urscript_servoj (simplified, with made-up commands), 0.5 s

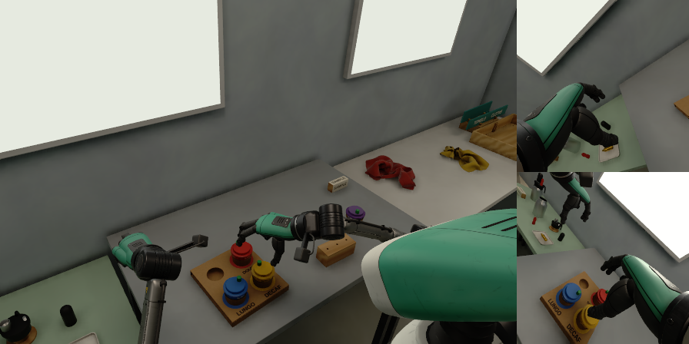R joints 60 33 -53 126 34 -79 43, 473 9 212, 29 15 -94, 82 46 33, 80, tips 15 -1 124, 24 94 125, 6 94 126, -10 40 66, -21 39 60. L joints 41 41 -19 113 26 -79 32, 588 262 211, 34 3 -94, -94 -7 -34, 80, tips 15 1 124, 24 -94 125, 7 -94 125, -10 -40 66, -22 -39 59. Torso joints 298. Base. Camera -44 382 852, 69 -49 -54, -56 -82 3
right: servoj([1.0489, 0.5832, -0.9183, 2.1948, 0.5944, -1.3730, 0.7451])
right: rq_move(43)
right: set_thumb([0.015, -0.001, 0.124])
right: set_index([0.024, 0.094, 0.125])
right: set_middle([0.006, 0.094, 0.126])
right: set_ring([-0.010, 0.040, 0.066])
right: set_little([-0.021, 0.039, 0.060])
left: servoj([0.7168, 0.7224, -0.3352, 1.9680, 0.4467, -1.3872, 0.5646])
left: rq_move(43)
left: set_thumb([0.015, 0.001, 0.124])
left: set_index([0.024, -0.094, 0.125])
left: set_middle([0.007, -0.094, 0.125])
left: set_ring([-0.010, -0.040, 0.066])
left: set_little([-0.022, -0.039, 0.059])
set_torso([0.298])
set_base([0.000, 0.000, 0.0000])

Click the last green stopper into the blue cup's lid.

halt
